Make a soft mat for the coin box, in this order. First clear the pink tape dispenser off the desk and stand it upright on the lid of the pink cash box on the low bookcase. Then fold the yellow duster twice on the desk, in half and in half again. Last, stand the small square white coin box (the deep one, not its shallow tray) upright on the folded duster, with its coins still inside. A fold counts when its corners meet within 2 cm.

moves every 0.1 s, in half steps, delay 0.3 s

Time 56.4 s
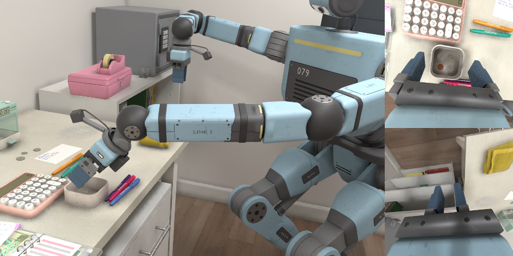C520 R493582593499600500478499403024e504537693 L445606456438577518528500596094e573564453

L502526499
L500532500
L500532500
L500526500
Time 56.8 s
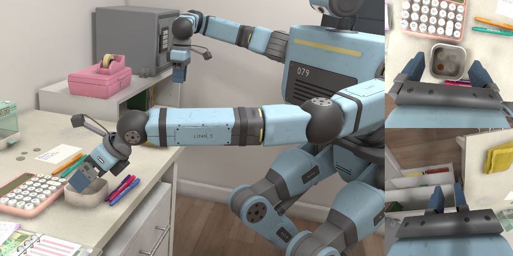C520 R493581593499600500478499403024e504537693 L445611456438577518528500596094e573566453

L500520500
L500512500
hold
hold
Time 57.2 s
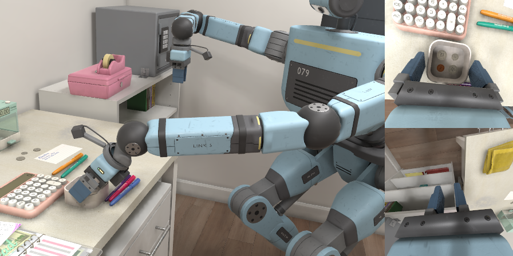C520 R493581593499600500478499403024e504537693 L445616456438577518528500596094e573569455

L500500500500500500497
L500500500
hold
hold
L500500500500500500497
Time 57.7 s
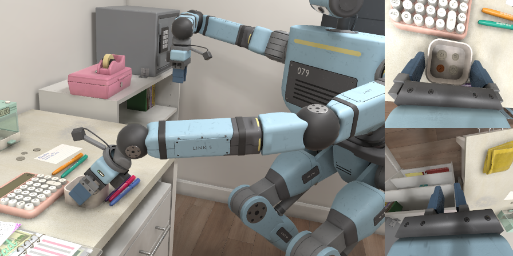C520 R493582593499600500478499403024e504537693 L445617456438577518528500596094e573570455

hold
L500500500500500500497
hold
L500500500500500500497
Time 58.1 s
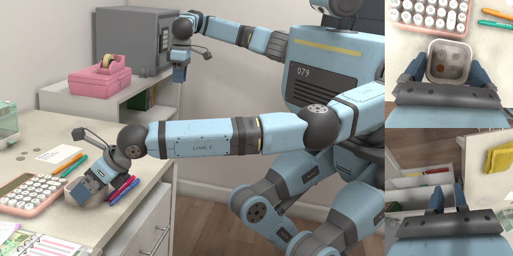C520 R493582593499600500478499403024e504537693 L445617456438577518528500596088e573570455

hold
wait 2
L500490500
L500478500
L500458500
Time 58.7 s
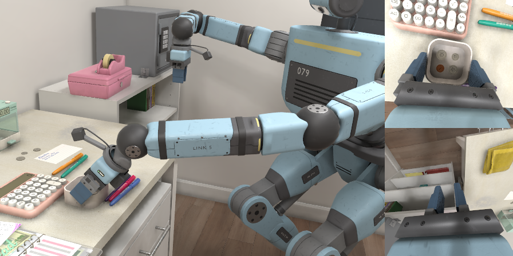C520 R493582593499600500478499403024e504537693 L445617456438577518528500596085e573570455

L503440505500502500500e502464483
L509426525500510500500
L516428548500520500500
L522450570500532500500
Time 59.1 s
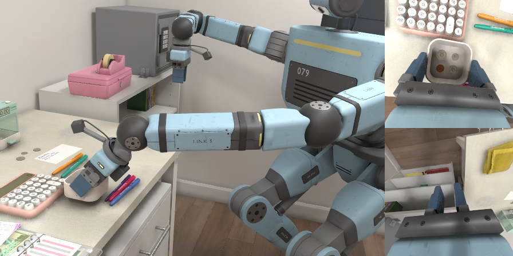C520 R493582593500600500478499403024e504537693 L445609456438577518529500596085e574565453

L528474590500540500500
L532492597502544499500
L533498598502544499500e501508502
L533500598500544500500e495508507
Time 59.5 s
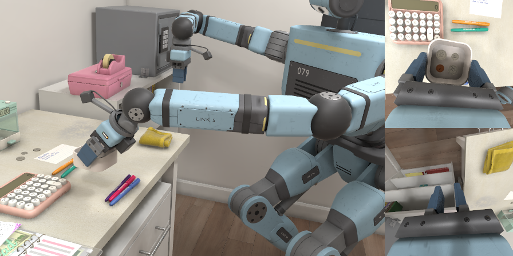C520 R493582593500600500478499403024e504537693 L450597471444577531549501587085e576561449

L535500597500544500500e491510512
L535502597502544499500e488512519
L534500596500544500500
L535500597500546500500
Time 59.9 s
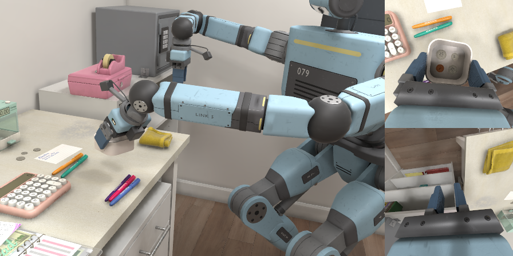C520 R493581593499600500478499403024e504537693 L458597493457577548575500566085e575563450

L535500597502544499500
L534500596502544499500
L535500593500544500500e479504540
L536498595500544500500e476498543
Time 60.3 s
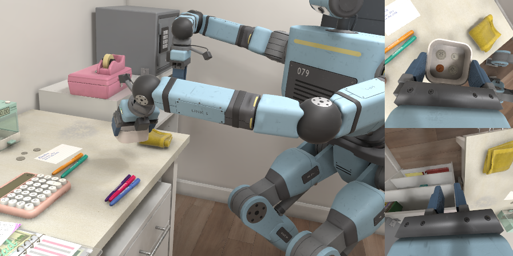C520 R493582593499600500478499403024e504537693 L465597514476577559593500538085e572566456

L536498595500544500500
L535502589500542500500
L531506579500538500500
L522522559500528500500
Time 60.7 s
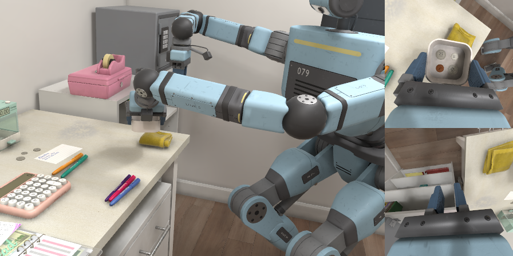C520 R493582593499600500478499403024e504537693 L473597535497577564600500505085e566567466

L516536539502518499500
L508536518502508499500
L501524506
L500512500
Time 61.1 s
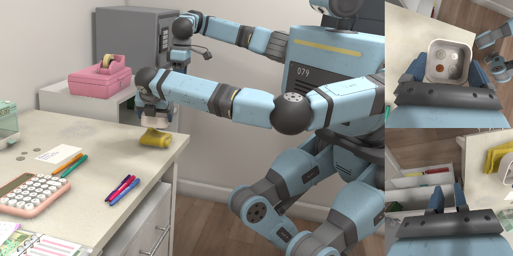C520 R493582593499600500478499403024e504537693 L478602549511577563598500482085e563570475

hold
hold
hold
L499510498
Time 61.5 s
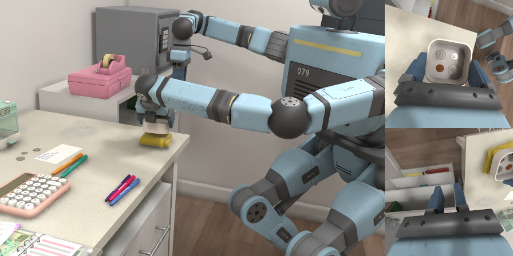C520 R493582593499600500478499403024e504537693 L479605549512576563598500481085e563572476

L501520497e498504501
L502526499500502500500e501506502
L500524500
L500522500
L499518498
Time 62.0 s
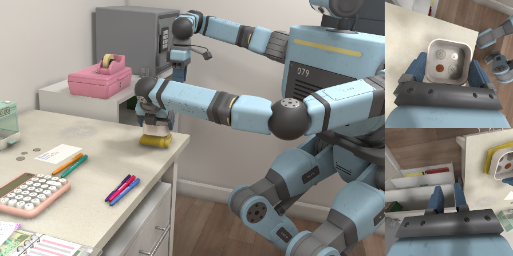C520 R493582593499600500478499403024e504537693 L479608549512576563598500481085e563573476

hold
L500504500
hold
hold
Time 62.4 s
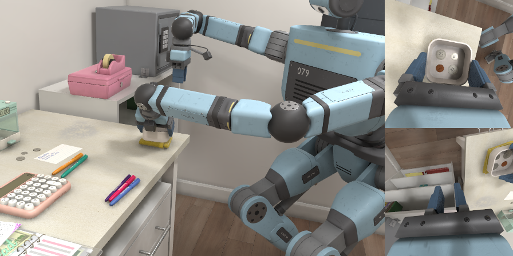C520 R493582593499600500478499402024e504537693 L479612549513576563598500481085e563575477

hold
L500502500498500501509
hold
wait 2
L500498500
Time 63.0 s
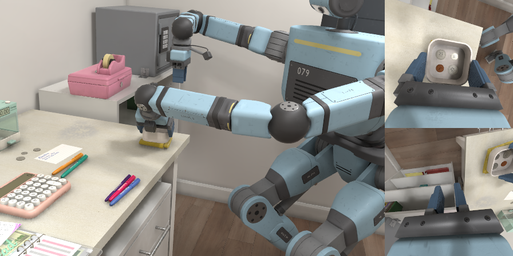C520 R493582593499600500478499402024e504537693 L479613549512577563598500481094e563575477

L500490500
L500480500
L500470500
L500460500
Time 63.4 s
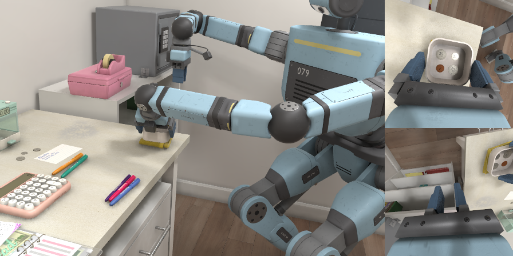C520 R493582593499600500478499403024e504537693 L479612549512577563598500481094e563575477

L500446500
L506436499e500464484
L528430496
L548430491
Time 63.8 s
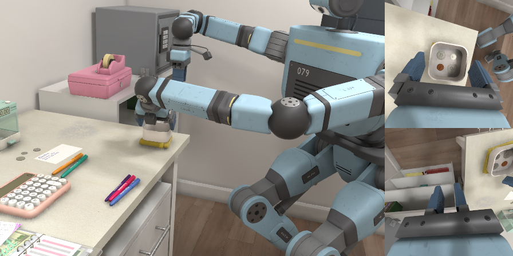C520 R493582593499600500478499403024e504537693 L479603549512577563598500481094e563571475

L556440489
L552454491
L540470493
L526482497
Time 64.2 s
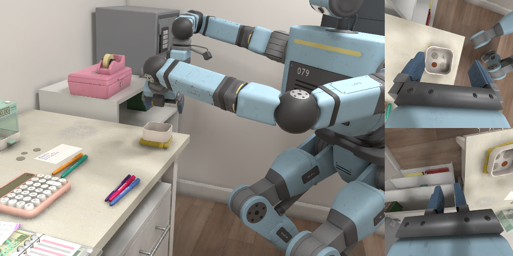C520 R493581593499600500478499403024e504537693 L487589547512577563598501481094e566565465

L511492499
L502498499
hold
hold
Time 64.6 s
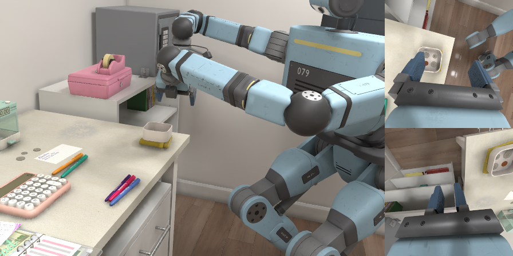C520 R493581593499600500478499403024e504537693 L494584547512577563598501481094e569564460

R500500500500500500540
R500500500500500500540
R500500500500500500540
R500500500500500500540
R500500500500500500540
R500500500500500500530
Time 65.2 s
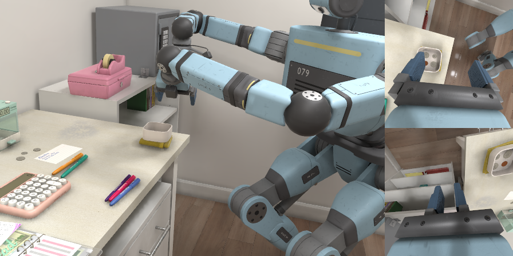C520 R493582593499600500478499402037e504537693 L493584546512577563598500481094e569564460

hold
hold
hold
hold
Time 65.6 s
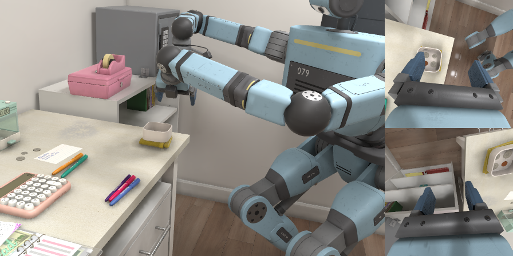C520 R493582593499600500478499402068e504537693 L493584546512577563598500481094e569564460

hold
hold
hold
hold
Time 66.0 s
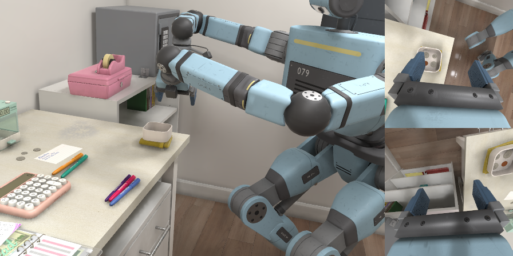C520 R493582593499600500478499402094e504537693 L493584546512577563598500481094e569564460

hold
hold
hold
hold
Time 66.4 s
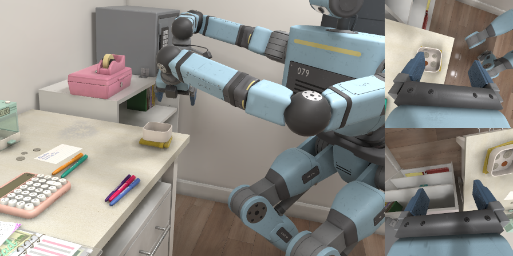C520 R493582593499600500478499402094e504537693 L493584546512577563598500481094e569564460

hold
hold
hold
hold
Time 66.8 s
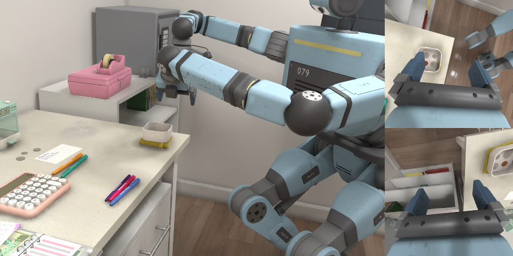C520 R493582593499600500478499402094e504537693 L493584546512577563598500481094e569564460

done
